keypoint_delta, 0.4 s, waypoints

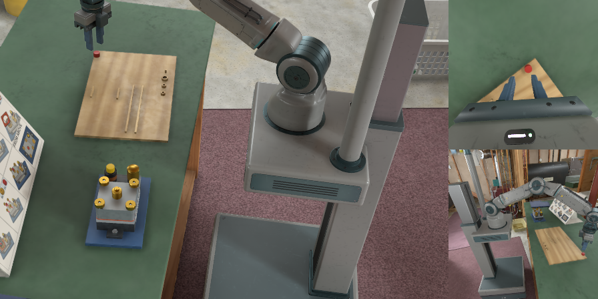R -294 1217 1743, 1 100 -1, 57 0 82, 34. Base. Camera 1286, 5 68 73, 100 -8 0

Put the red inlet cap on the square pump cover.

R499507513499500500497500501 B500500500
